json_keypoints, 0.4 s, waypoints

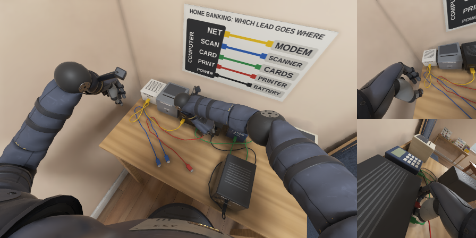R 535 -60 42, 15 -6 -99, -34 -94 0, 15, tips 11 34 123, 22 64 125, 5 65 125, -11 43 56, -22 42 51. L 482 287 257, 4 -13 -99, -96 -27 0, 20, tips 15 -30 125, 24 -64 125, 6 -64 125, -10 -40 66, -22 -40 59. Base. Head 9 54. Camera 122 11 685, 58 9 -81, 15 -99 0
{"right": {"points": [517.6, -52.7, 160.3, 541.1, -42.8, 41.7, 529.0, -76.2, 41.9], "thumb": [11.5, 34.4, 122.8], "index": [21.8, 64.3, 125.3], "middle": [4.8, 65.4, 125.5], "ring": [-10.5, 43.3, 55.6], "little": [-22.1, 41.9, 50.6]}, "left": {"points": [478.0, 302.9, 375.6, 463.1, 281.6, 256.7, 501.4, 292.3, 256.7], "thumb": [15.2, -29.7, 124.7], "index": [23.9, -64.3, 125.0], "middle": [5.8, -64.5, 125.5], "ring": [-10.0, -40.1, 65.8], "little": [-21.6, -39.5, 59.1]}, "base": [0.0, 0.0, 0.000], "head": [0.150, 0.950]}

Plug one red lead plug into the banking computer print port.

{"right": {"points": [514.3, -53.1, 162.3, 538.8, -41.0, 43.8, 525.5, -78.2, 43.9], "thumb": [12.0, 32.1, 122.9], "index": [22.0, 66.7, 125.3], "middle": [4.8, 66.7, 124.6], "ring": [-10.7, 43.7, 55.4], "little": [-21.7, 41.9, 50.5]}, "left": {"points": [478.4, 302.8, 375.4, 463.6, 281.6, 256.6, 501.7, 292.2, 256.5], "thumb": [15.4, -29.7, 124.7], "middle": [5.8, -64.4, 125.5], "ring": [-10.1, -40.2, 65.3], "little": [-21.7, -39.7, 58.7]}, "base": [-0.2, 0.0, 0.000], "head": [0.148, 0.950]}
